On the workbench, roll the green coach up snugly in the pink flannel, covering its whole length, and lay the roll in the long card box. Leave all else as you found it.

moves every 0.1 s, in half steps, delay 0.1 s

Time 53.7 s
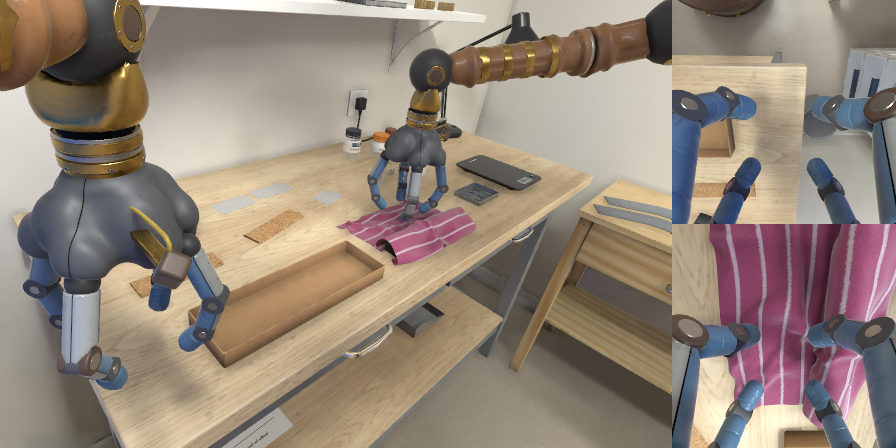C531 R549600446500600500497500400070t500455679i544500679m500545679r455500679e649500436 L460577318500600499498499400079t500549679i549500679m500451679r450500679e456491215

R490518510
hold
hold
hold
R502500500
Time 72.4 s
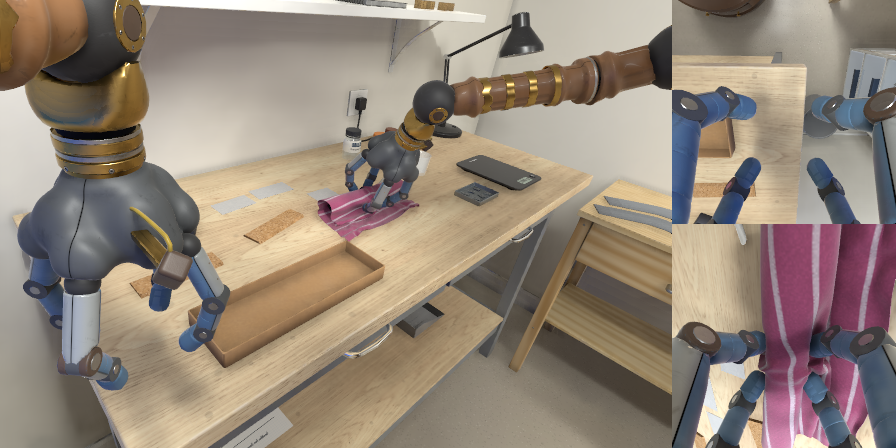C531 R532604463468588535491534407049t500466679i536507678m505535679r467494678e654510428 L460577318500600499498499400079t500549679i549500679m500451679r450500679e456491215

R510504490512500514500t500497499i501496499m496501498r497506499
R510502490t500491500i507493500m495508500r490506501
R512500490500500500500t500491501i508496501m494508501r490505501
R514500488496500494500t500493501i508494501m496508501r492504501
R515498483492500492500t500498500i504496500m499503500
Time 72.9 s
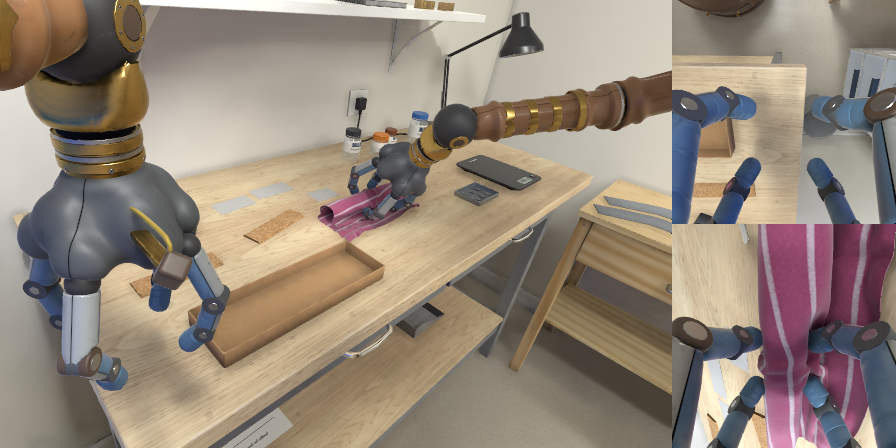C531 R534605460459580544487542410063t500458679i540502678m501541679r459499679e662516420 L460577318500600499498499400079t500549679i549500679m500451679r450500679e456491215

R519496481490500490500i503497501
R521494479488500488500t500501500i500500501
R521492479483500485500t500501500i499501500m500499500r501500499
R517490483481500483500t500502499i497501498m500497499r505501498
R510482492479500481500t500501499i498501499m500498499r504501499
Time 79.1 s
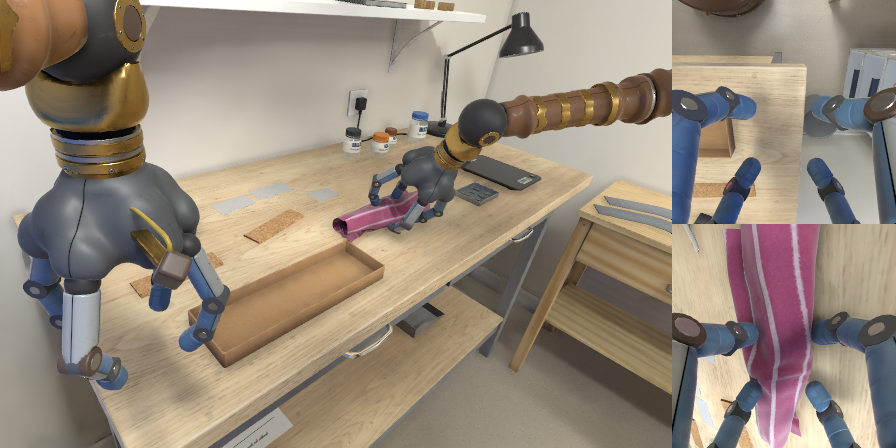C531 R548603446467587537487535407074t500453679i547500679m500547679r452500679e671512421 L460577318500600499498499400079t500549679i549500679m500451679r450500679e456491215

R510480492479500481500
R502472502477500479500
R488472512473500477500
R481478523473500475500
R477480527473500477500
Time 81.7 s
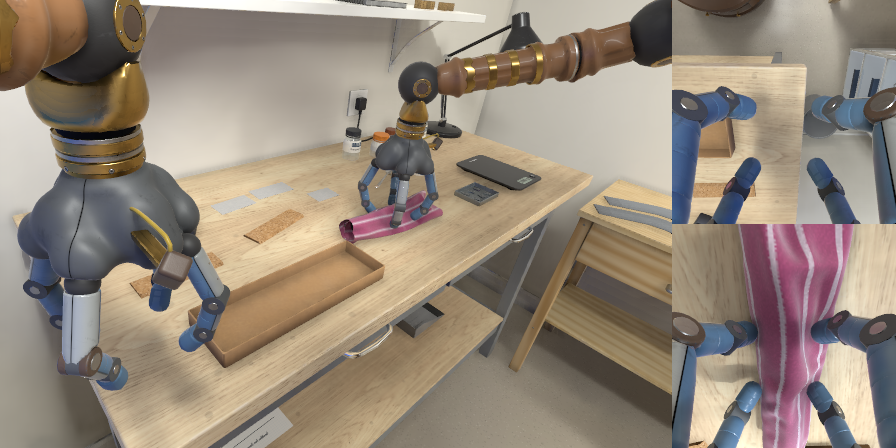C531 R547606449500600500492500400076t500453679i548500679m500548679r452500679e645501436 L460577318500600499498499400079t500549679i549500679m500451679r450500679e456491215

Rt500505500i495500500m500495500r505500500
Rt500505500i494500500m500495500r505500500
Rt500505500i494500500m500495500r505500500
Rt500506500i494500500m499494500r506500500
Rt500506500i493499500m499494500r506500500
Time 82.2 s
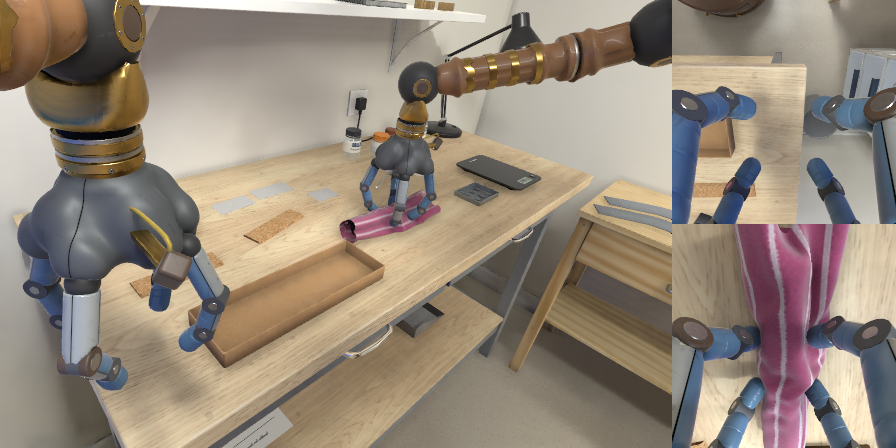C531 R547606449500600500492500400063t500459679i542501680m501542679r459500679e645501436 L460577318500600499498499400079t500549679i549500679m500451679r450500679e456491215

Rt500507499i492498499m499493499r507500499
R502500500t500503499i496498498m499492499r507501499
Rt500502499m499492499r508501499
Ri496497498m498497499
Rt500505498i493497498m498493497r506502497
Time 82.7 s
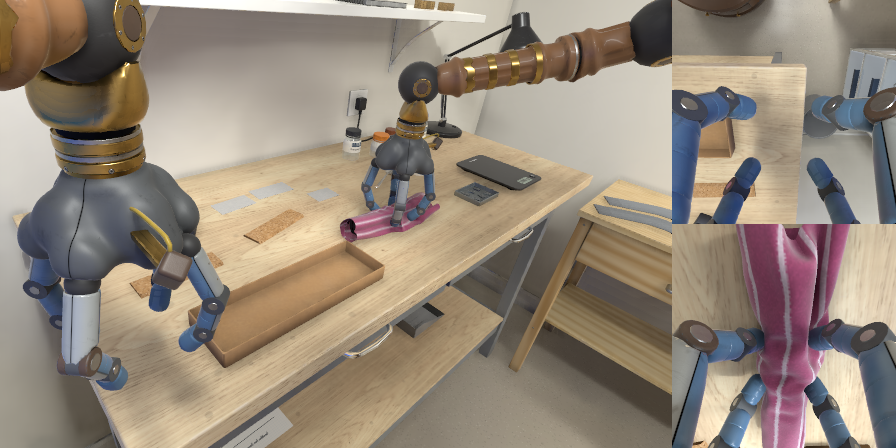C531 R547606449500600500492500400058t500462680i541503680m502540681r463498680e645501436 L460577318500600499498499400079t500549679i549500679m500451679r450500679e456491215

Rt500508497i488497496m498489495r510502495
Rt500511496i484497495m498484494r514502494
Rt500511496i484497494m497484494r514503494
hold
hold
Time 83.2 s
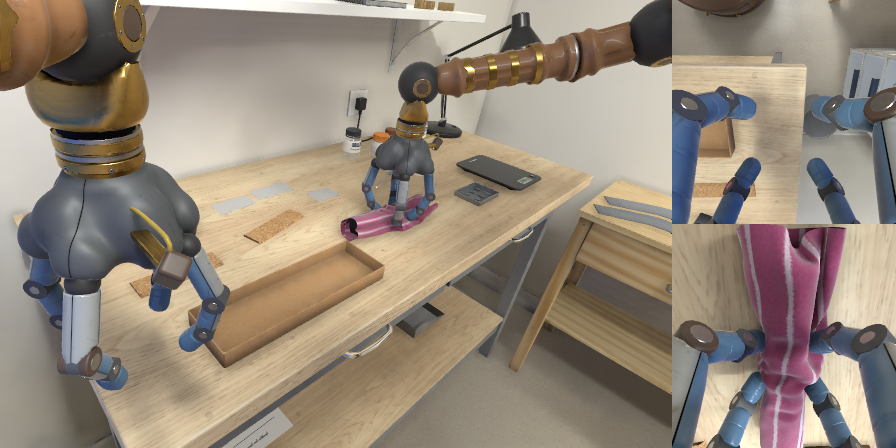C531 R547606449500600500492500400053t500464679i538505679m505536679r466496679e645501436 L460577318500600499498499400079t500549679i549500679m500451679r450500679e456491215

hold
Ri487496495m496487495r512504495
Rt500508497i489496496m496489496r510504496
Rt500502498i495496498m496496498r503504498
Rt500496499i502496500m496503500r495504500
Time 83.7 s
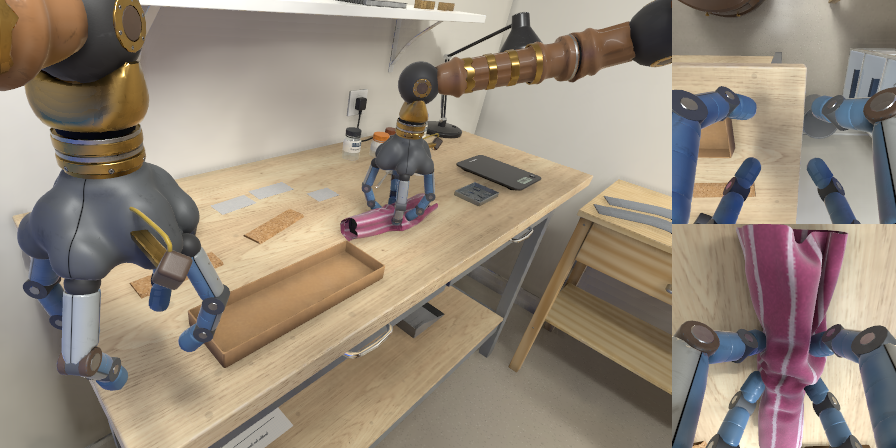C531 R547606449500600500492500400052t500464679i537507678m505536679r466495679e645501436 L460577318500600499498499400079t500549679i549500679m500451679r450500679e456491215

Rt500495500i504496500m495505500r493504500
Rt500495501i505492501m495506501r493505501
Ri504493500m496504500r495504500
R502500498t500499500i502494500r498502500
R502502498m500500499r501500500
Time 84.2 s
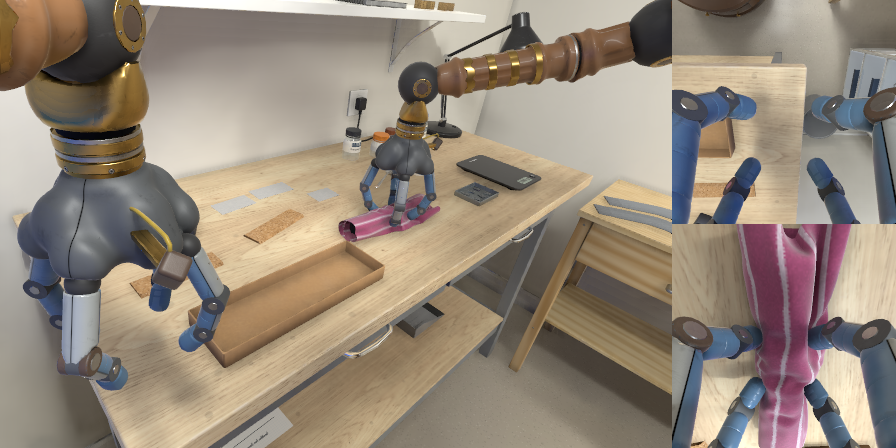C531 R547606449500600500492500400064t500458679i542500679m500542679r458500679e645501436 L460577318500600499498499400079t500549679i549500679m500451679r450500679e456491215

R504506498m501499500
R504508498i499500500
R502508500t500504499i496502499m500496499r504500499
R502506500t500507498i491502497m500492497r508500497
R502504498t500509497i487501496m500488496r512500496
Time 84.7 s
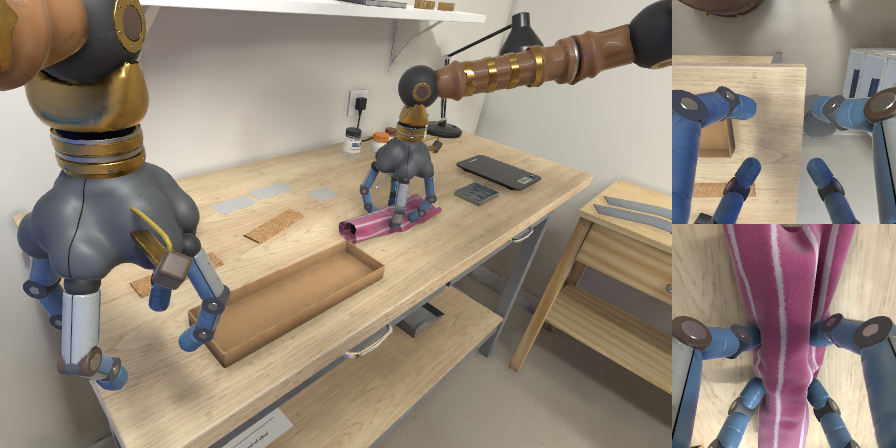C531 R547607449500600500492500400064t500458679i543499679m500542679r460500679e645502436 L460577318500600499498499400079t500549679i549500679m500451679r450500679e456491215

Ri490500497m499490497r509501497
Rt500505498i493498498m498493498r506502498
R504502500t500499501i502497501m497501501r497502501
hold
Rt500503499i497497499m497496499r502502499
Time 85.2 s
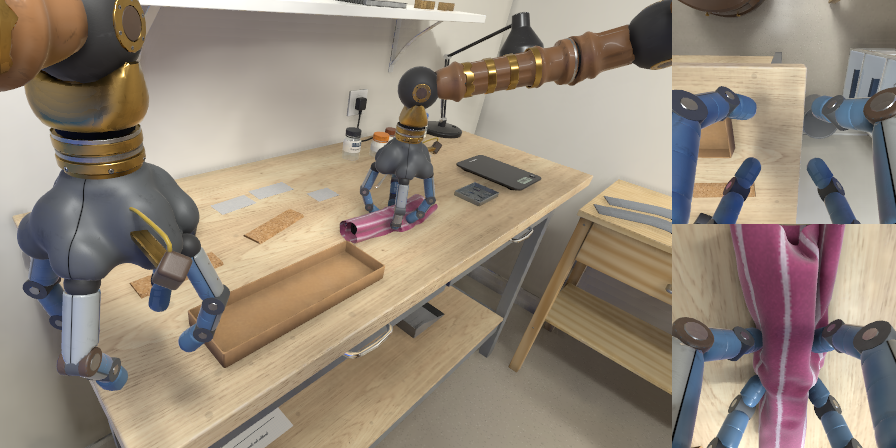C531 R547608449500600500492500400059t500461678i540503678m503540678r463498677e644502436 L460577318500600499498499400079t500549679i549500679m500451679r450500679e456491215

Rt500507497i491498497m498491497r508501497
Rt500509497i488499496m498488496r511501497
hold
hold
Rr509503497
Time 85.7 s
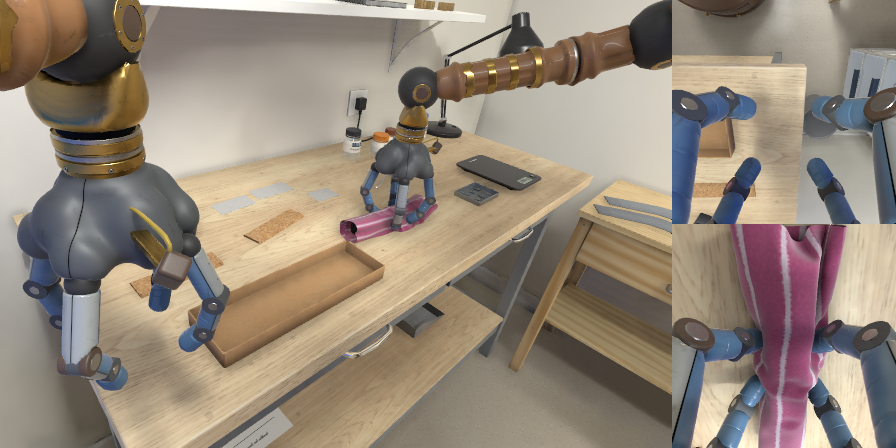C531 R547608449500600500493500400057t500462678i539504678m503539678r464497677e645502436 L460577318500600499498499400079t500549679i549500679m500451679r450500679e456491215

hold
Ri490496497
hold
R502494500
R502486500
R500468502
R498448502m497490497
R496440494
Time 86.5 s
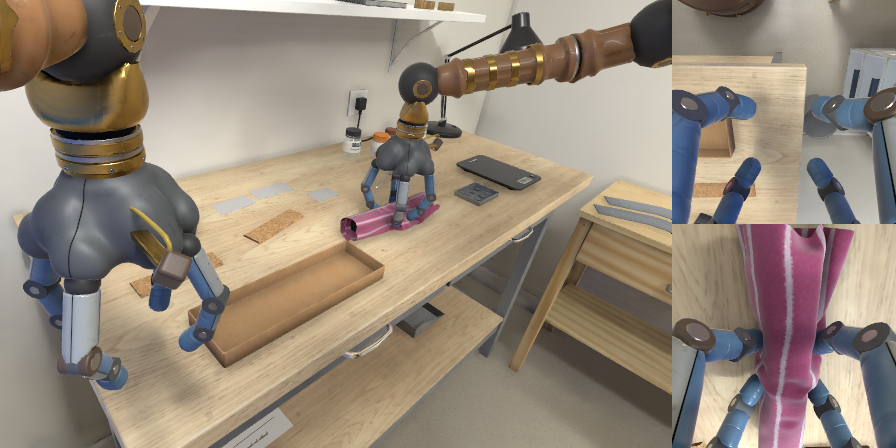C531 R547605449500600500493500400056t500462678i538504678m503538678r464496677e645500436 L460577318500600499498499400079t500549679i549500679m500451679r450500679e456491215

R491444480i490496497
R485458459500498500500t500508498
R476474437e478498503
R471486419t500508497i489495496m496490496r510504497e468506499
R469492407m496489496
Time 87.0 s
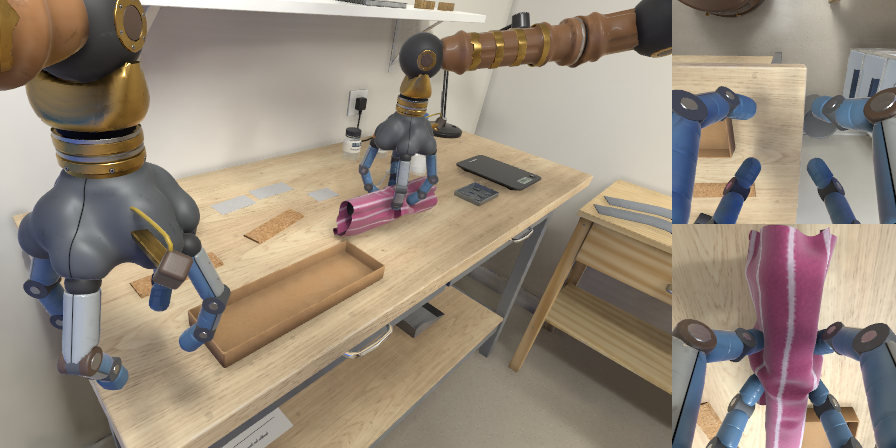C531 R543592441500600501493501400055t500463679i538505678m504537678r464496677e644497439 L461577318500600499498499400079t500549679i549500679m500451679r450500679e456491215

R469496403500498500500
R469496403
R469496403498498500500r510504496
R469496403
R469496405
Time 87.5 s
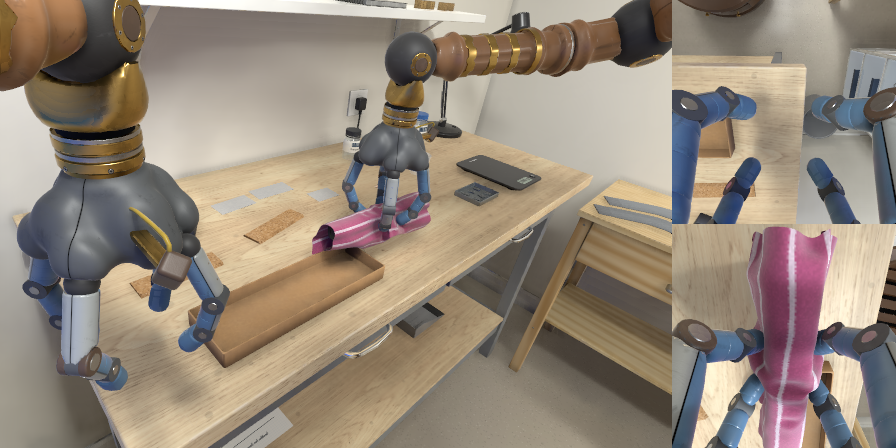C531 R533591414500600500494500400055t500463678i538505678m504537678r464496678e634502436 L460577318500600499498499400079t500549679i549500679m500451679r450500679e456491215

R469496405500498500500
R469496405
R469496403
R471496403498498502500
R471496405
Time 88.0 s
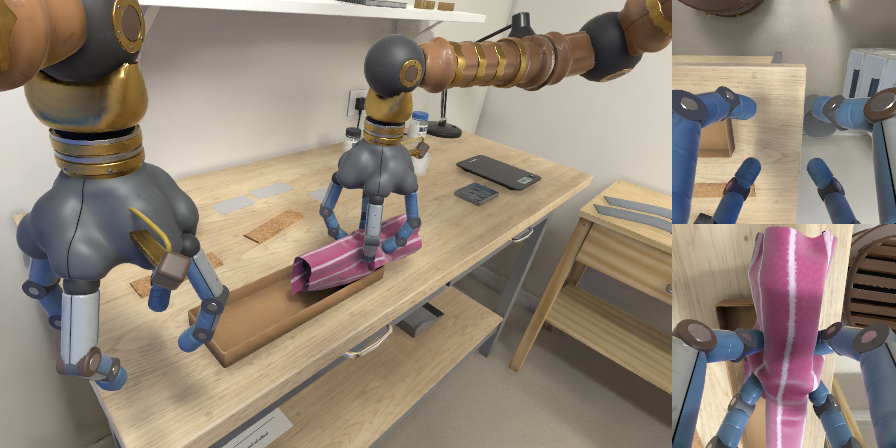C531 R523590388500600500495501400054t500463678i538505678m504537678r464496678e618509429 L460577318500600499498499400079t500549679i549500679m500451679r450500679e456491215

R471496409500498500500
R473496413500498500500
R478496431e447508474
R486498452
R495496476
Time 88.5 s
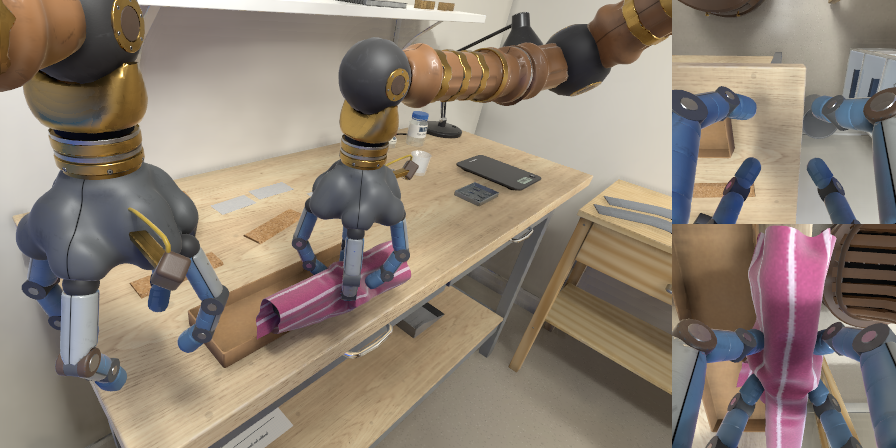C531 R515590364501600500497500400054t500463678i538505678m504537678r464496678e602514421 L460577318500600499498499400079t500549679i549500679m500451679r450500679e456491215

R502496492
R502498500
hold
hold
hold
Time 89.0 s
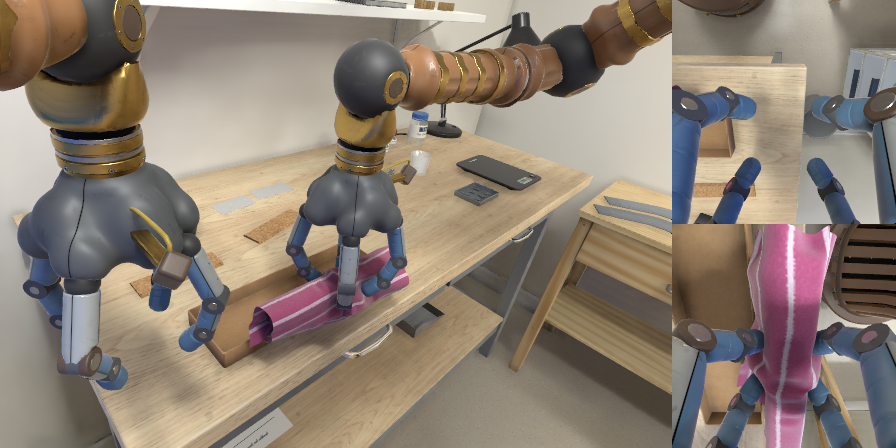C531 R514589361500600500497500400054t500463678i538505678m504537678r464496678e600515419 L460577318500600499498499400079t500549679i549500679m500451679r450500679e456491216

hold
R504496500
R504488504
R504476508
R506458514
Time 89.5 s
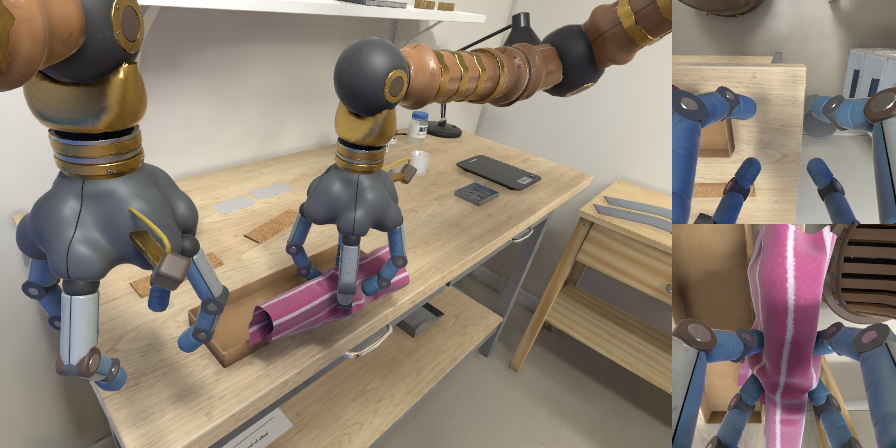C531 R514588361500600500497500400054t500463678i538505678m504537678r464496678e600514420 L460577318500600499498499400079t500549679i549500679m500451679r450500679e456491215

R509444520
R515442533498500498500
R522450551498500496500
R530462569496500494500
R535472583494500494500
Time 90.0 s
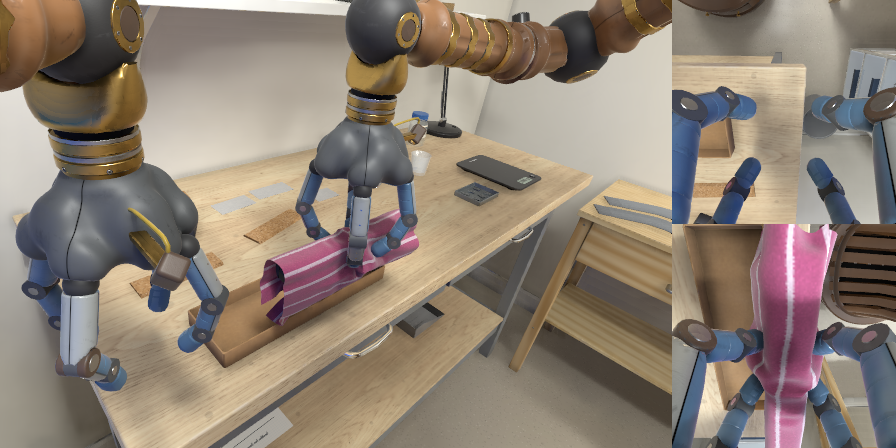C531 R517575369501600499497499400054t500463678i538505678m504537678r464496678e604509426 L460577318500600499498499400079t500549679i549500679m500451679r450500679e456491215

R539476591492500492500
R541478593492500492500
R541480593492500492500
R541480591492500490500
R543482591490500488500e537466525
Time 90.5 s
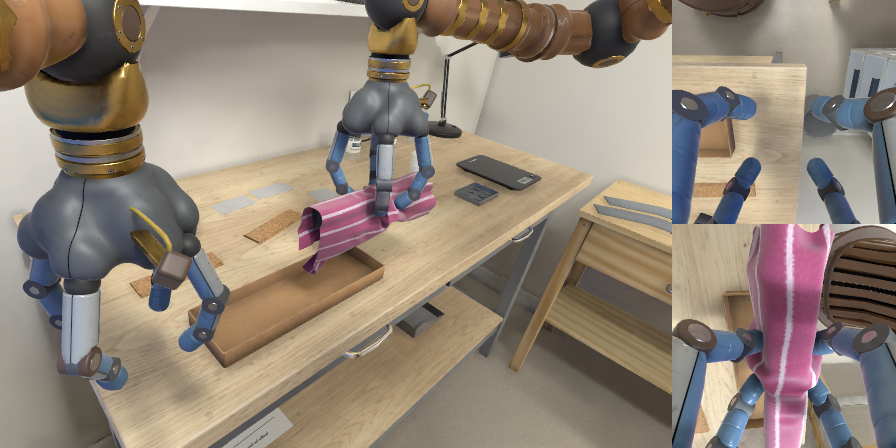C531 R527569393507599492497492400054t500463678i538505678m504537678r464496678e620503435 L460577318500600499498499400079t500549679i549500679m500451679r450500679e456491215

R545486588488500486500
R547490590485500484500
R549492588481500483500e513458526
R551496586479500479500e499442532
R553498584477500477500e487436530
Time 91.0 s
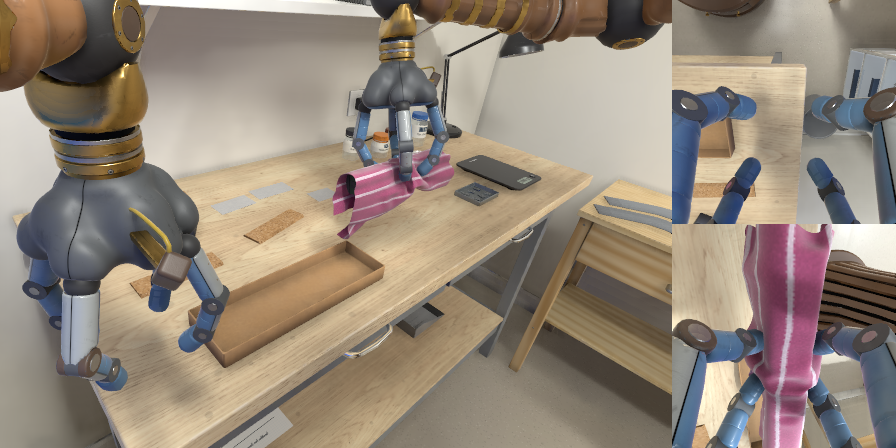C531 R540566418520595478495479402054t500463678i538505678m504537678r464495678e630494441 L460577318500600499498499400079t500549679i549500679m500451679r450500679e456491215

R551498582477500477500e477438527
R547500574479500479500e467438523
R534500555485500484500e467456515
R523498533492500490500
R512498514
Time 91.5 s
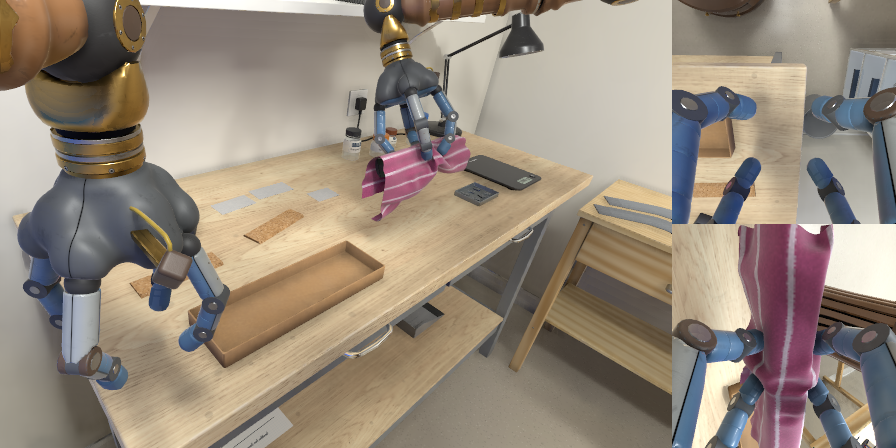C531 R553566438537583459488460409054t500463678i538505678m504537678r465495678e626478448 L460577318500600499498499400079t500549679i549500679m500451679r450500679e456491215

hold
hold
hold
hold
hold
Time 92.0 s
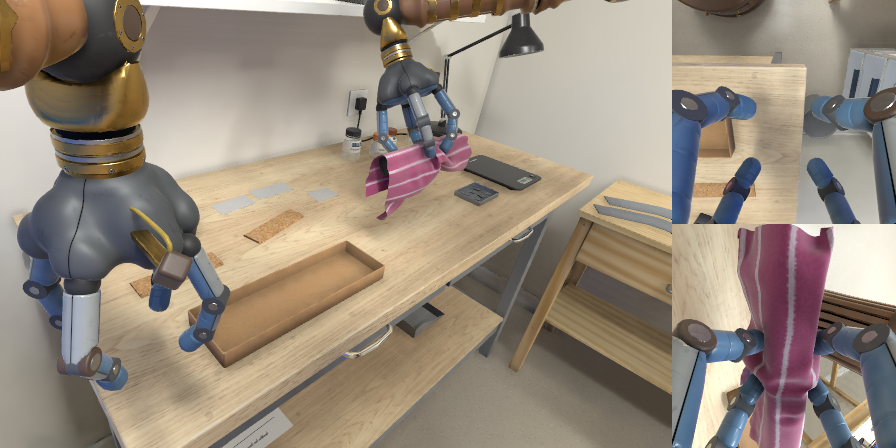C531 R554565440539582458488460409054t500463678i538505678m504537678r465495678e625478448 L460577318500600499498499400079t500549679i549500679m500451679r450500679e456491215

hold
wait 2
R500506504504500504500
R494516512508500508500
R489532522514500514500
R485546529521500519500
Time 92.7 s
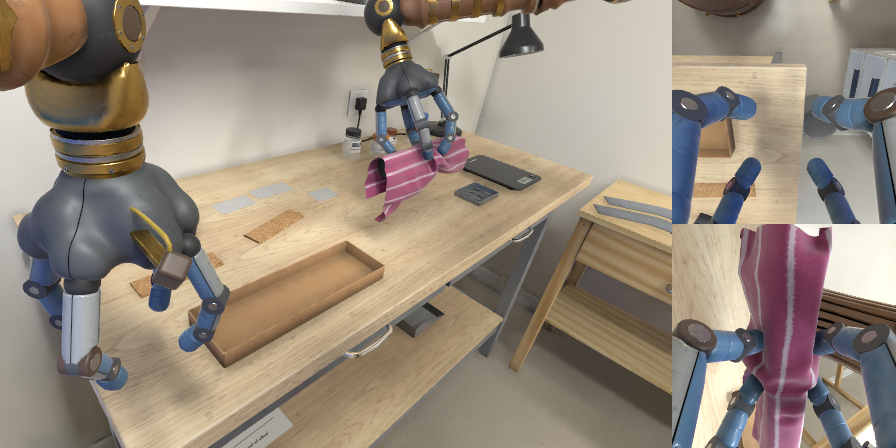C531 R553567441537584461489462408054t500463678i538505678m504537678r465495677e626478448 L460577318500600499498499400079t500549679i549500679m500451679r450500679e456491215

R487552528525500523500
R491556524527500525500e536516495
R501558516527500527500e550518494
R510556506527500527500
R520554495525500525500
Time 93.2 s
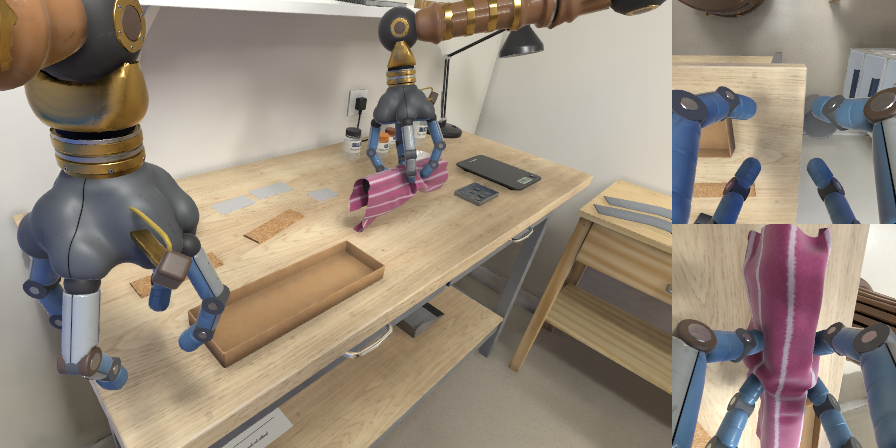C531 R549583449518596481495482402054t500463678i538506678m504537678r465495677e635483446 L460577318500600499498499400079t500549679i549500679m500451679r450500679e456491215

R524552487521500521500
R523548483517500517500i489494496
R523544481512500512500
R523540477506500506500
R523538475502500504500
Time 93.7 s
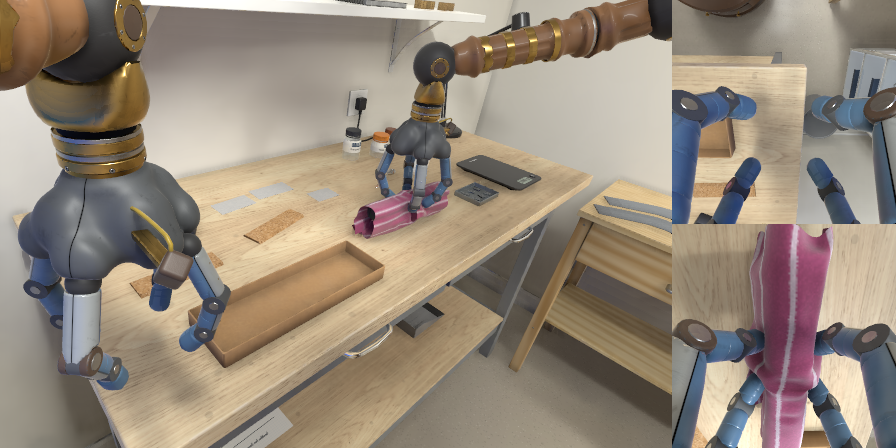C531 R554598447501600499497499400054t500463678i538506678m504537678r465495677e651491441 L461577318500600499498499400079t500549679i549500679m500451679r450500679e456491215

R523536475
R523532477
R517522483
R512514488
hold
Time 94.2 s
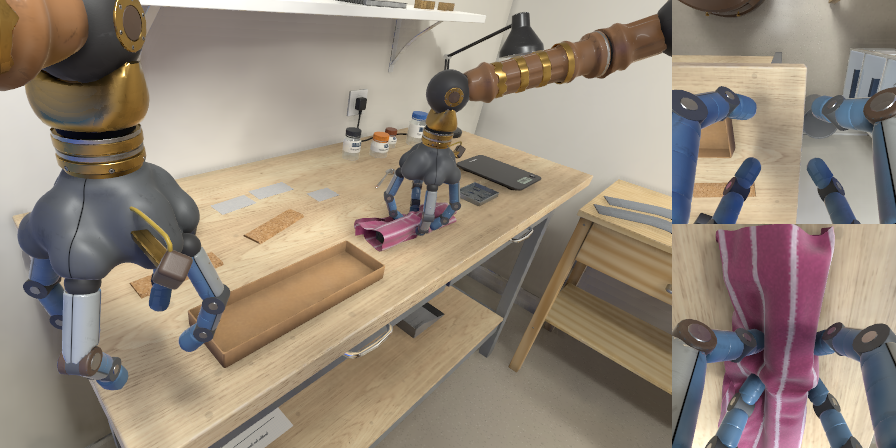C531 R559607441500600500497500400054t500463678i538506678m504537678r465495677e656496437 L460577318500600499498499400079t500549679i549500679m500451679r450500679e456491215

R504502496
hold
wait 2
Rt500507497i491496497m496492497r509505497
Rt500501499i497496499m496499499r502505499
Rt500493500i506496501m496507501r492505501
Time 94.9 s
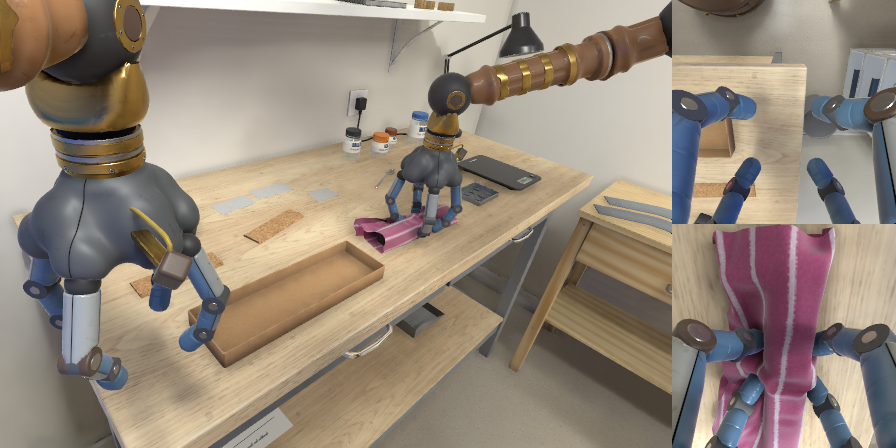C531 R560608441500600500497500400053t500463678i537506677m504536677r464495678e657496437 L460577318500600499498499400079t500549679i549500679m500451679r450500679e456491215

Rt500490500i510494501m496511501r488505501
Rt500490501i511495501m497511502r489505501
Rt500495501i506498501
R502498500m500503500r498500500
hold
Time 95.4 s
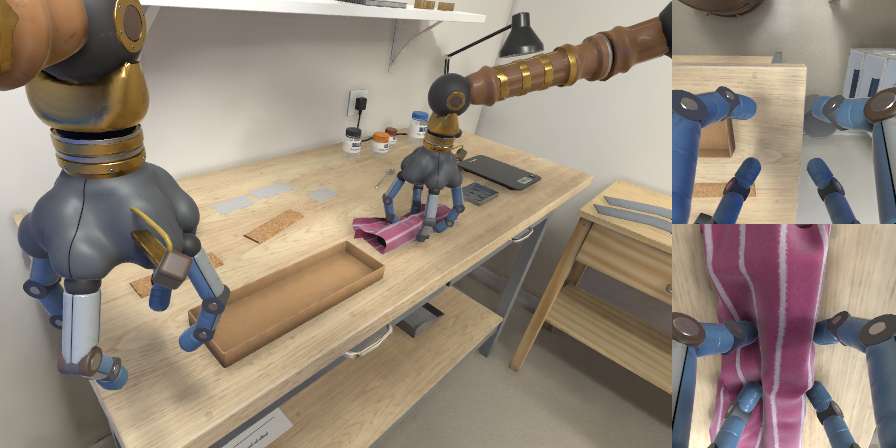C531 R560608441500600500497500400077t500452679i548500679m500548679r452500679e657497437 L460577318500600499498499400079t500549679i549500679m500451679r450500679e456491215

R502496500
R502488500i499500500
R502474498m500499501e496484510
R500458498t500501500
R494452492
R483458483
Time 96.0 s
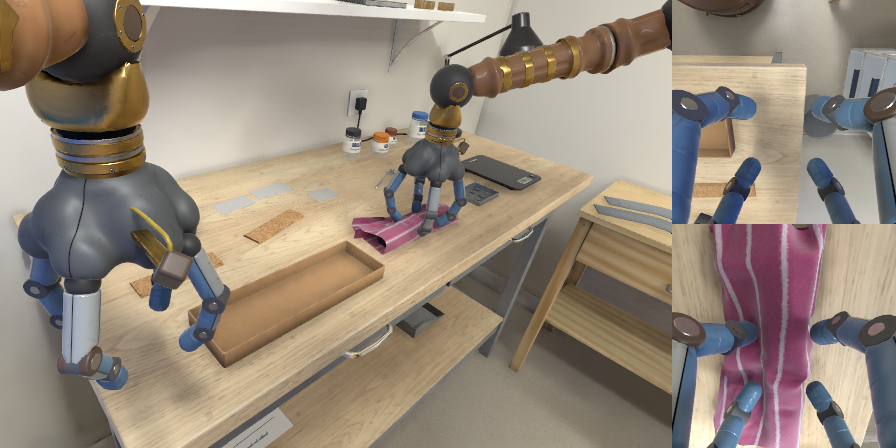C531 R560603441500600500497500400076t500452679i548500679m500548679r452500679e657493438 L460577318500600499498499400079t500549679i549500679m500451679r450500679e456491215

R473472471
R463486461
R461496459
R471500469
R485498482
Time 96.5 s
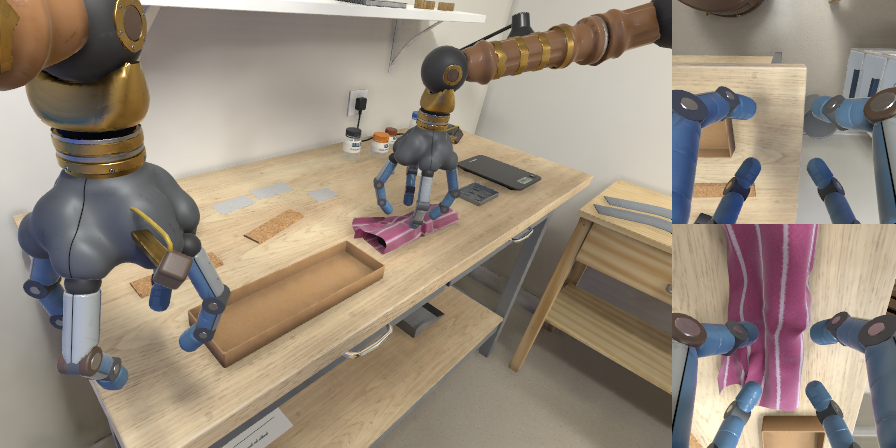C531 R552596433500600500497500400075t500453679i548500679m500547679r452500679e651493440 L460577318500600499498499400079t500549679i549500679m500451679r450500679e456491215

hold
hold
hold
hold
R502520498
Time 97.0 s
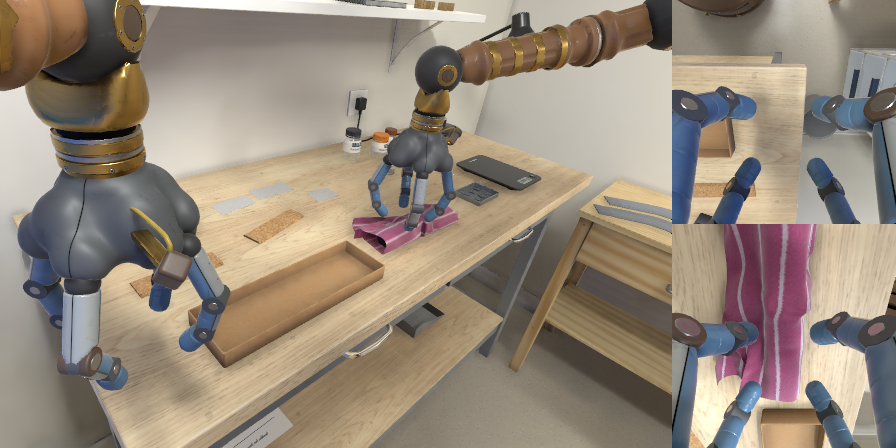C531 R550596431500600500497500400075t500453679i548500679m500547679r452500679e649494440 L461577318500600499498499400079t500549679i549500679m500451679r450500679e456491215

R502538498
R502544498
R502540498
R502528500
R502516500
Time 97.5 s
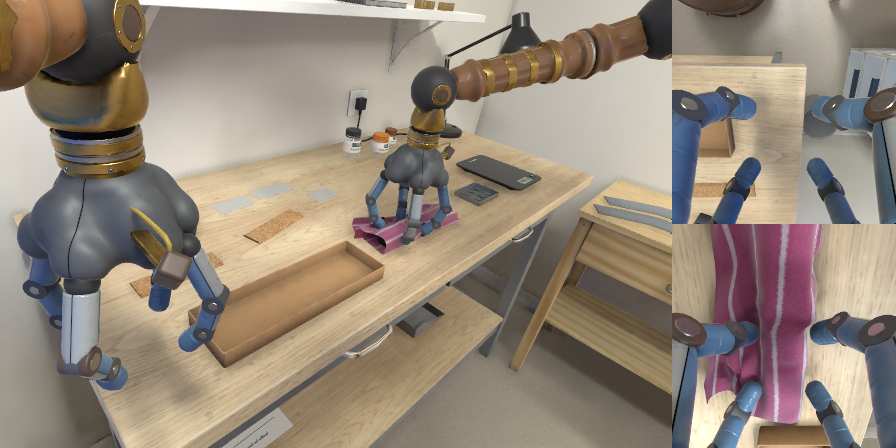C531 R550605431500600500497500400075t500453679i548500679m500547679r452500679e647498438 L460577318500600499498499400079t500549679i549500679m500451679r450500679e456491215

R502508498
hold
hold
Rt500504500i497500500m500496500r502500501
Rt500506500i494500500m500494500r504500501
Rt500506500m500494500r505500500
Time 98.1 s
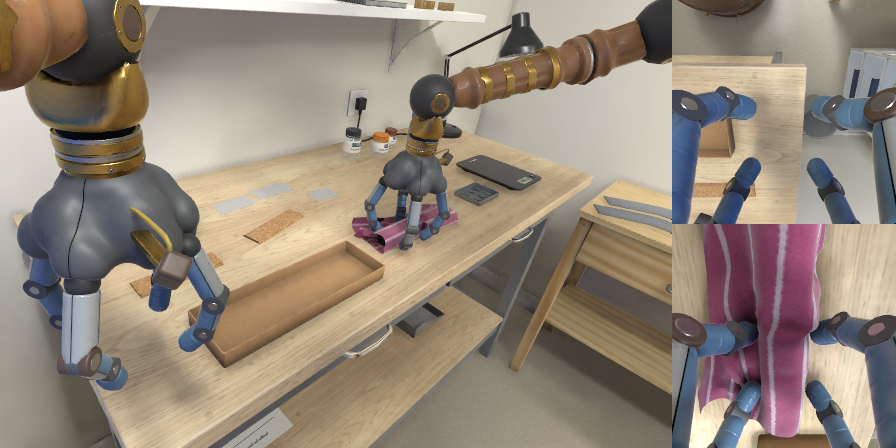C531 R550608431500600500497500400073t500454679i547500679m500547679r452500679e647499437 L460577318500600499498499400079t500549679i549500679m500451679r450500679e456491215

Rt500506500i494500500m500494500r506500500
Rt500506500i494500500m500494500r506500500
Rt500506500i494500500m500493500r506500500
Rt500507499i493499499m500493499r507501499
Rt500502499i492499499m499491499r508501499
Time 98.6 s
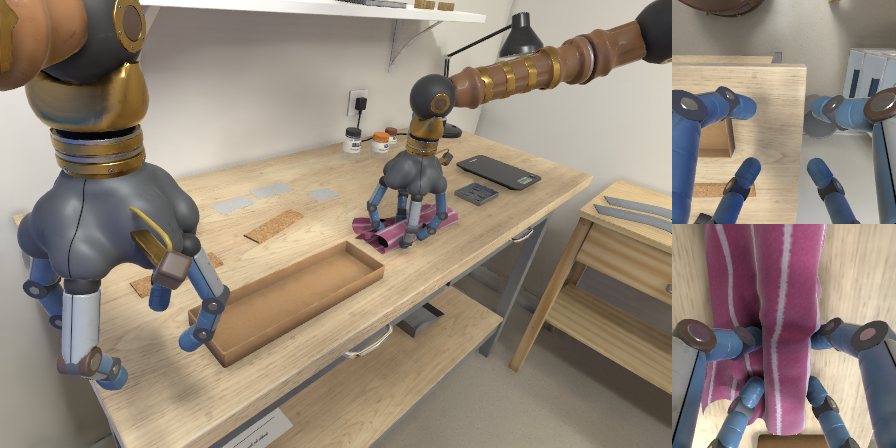C531 R550608431500600500497500400059t500461680i541501680m501540680r459499680e647499437 L460577318500600499498499400079t500549679i549500679m500451679r450500679e456491215

Ri497498499m499496499r508501499
Rt500507497i492498497m498492496r507502497
Rt500512496i487498495m498486494r512502495
Rt500504499i495498498m498494498r506502498
Rt500506497i490496496m497489496r510503496
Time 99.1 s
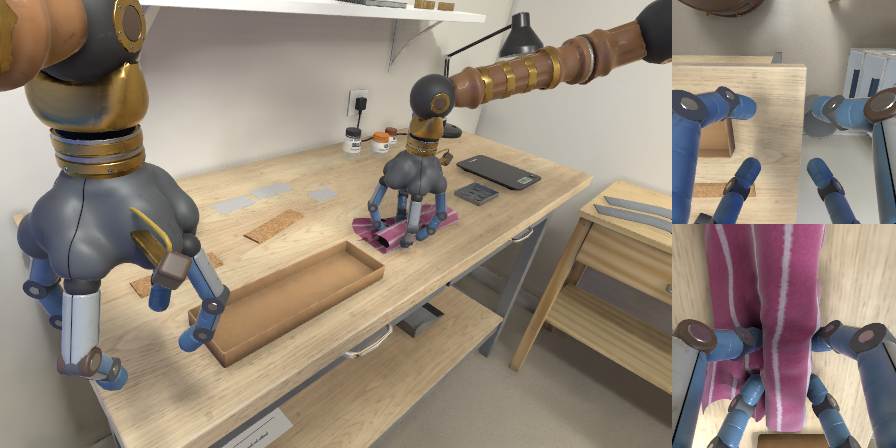C531 R550608431500600500497500400056t500462680i539504680m503537680r462497679e647499437 L460577318500600499498499400079t500549679i549500679m500451679r450500679e456491215

Rt500510496i484496494m497484494r516504494
Rt500512495i482496493m497481493r518504493
hold
hold
hold
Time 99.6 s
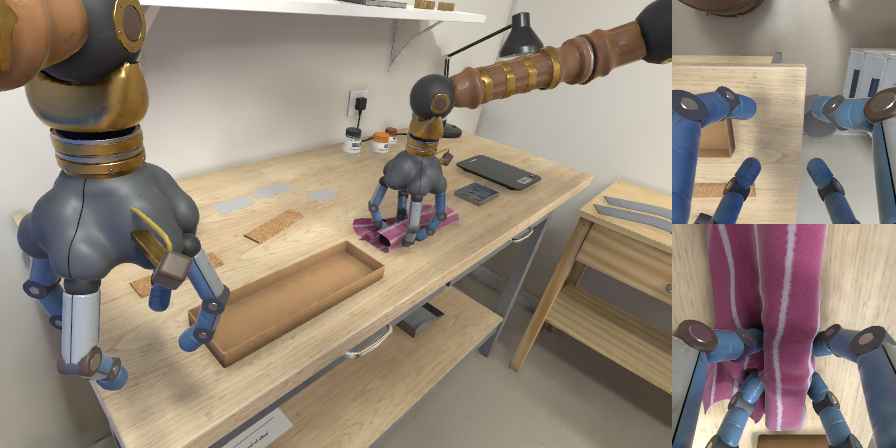C531 R550608431500600500497500400051t500463679i536506679m506534679r466494678e647499437 L460577318500600499498499400079t500549679i549500679m500451679r450500679e456491215

R502490500
R502478500
R502460500
R502442500
R498432502500500498500
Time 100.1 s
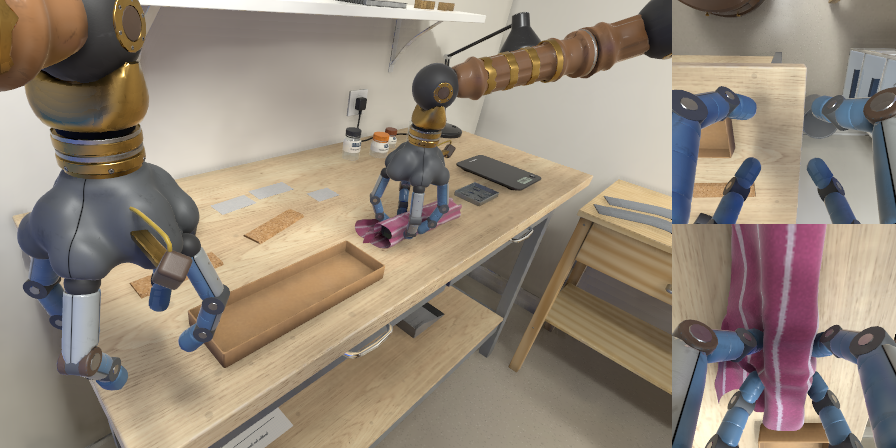C531 R550601431499600500497500400051t500463679i536506678m507533679r466494678e648497438 L460577318500600499498499400079t500549679i549500679m500451679r450500679e456491215

R494426506498500496500
R486422512494500494500
R481420521492500490500e465452527
R475416527490500488500e451450528
R471414531488500488500e447452524
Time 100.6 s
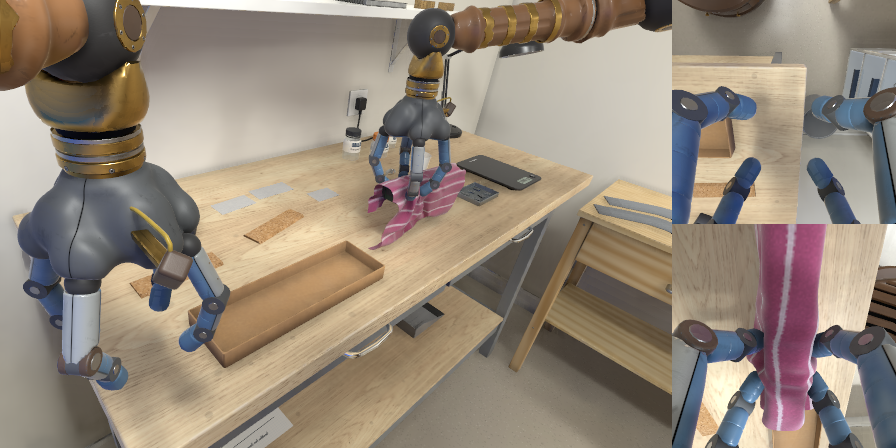C531 R546580435505600496497496400051t500463679i536507678m507533679r466494678e646487444 L460577318500600499498499400079t500549679i549500679m500451679r450500679e456491215

R473418531488500488500e447456520
R475424529490500488500e447462516
R483444519492500492500e456470512
R490464510494500494500
R498484504
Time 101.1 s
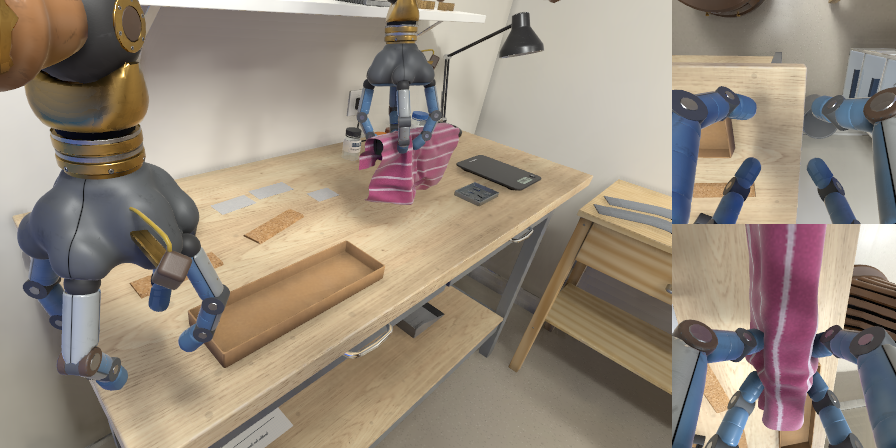C531 R540561442513598485496486401050t500463679i536507678m507533679r466494678e634476449 L460577318500600499498499400079t500549679i549500679m500451679r450500679e456491215

R500494502
hold
hold
hold
hold
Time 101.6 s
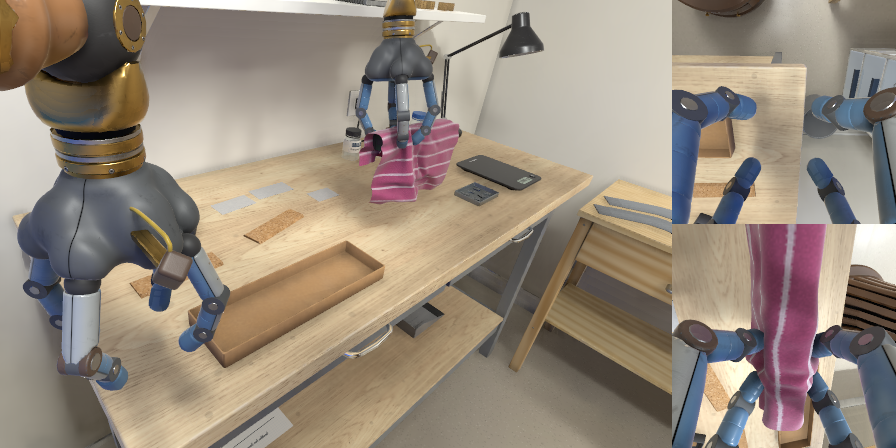C531 R539560442514598485496485401050t500463679i535507678m507533679r466494678e632474449 L460577318500600499498499400079t500549679i549500679m500451679r450500679e456491215

hold
hold
hold
hold
hold
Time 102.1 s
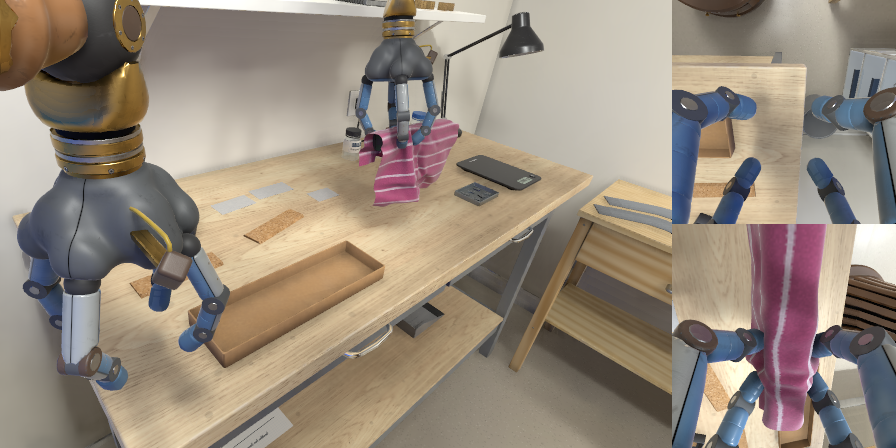C531 R539560442514598485496485401050t500463679i535507678m507533679r466494678e632474449 L460577318500600499498499400079t500549679i549500679m500451679r450500679e456491215

hold
hold
hold
hold
hold
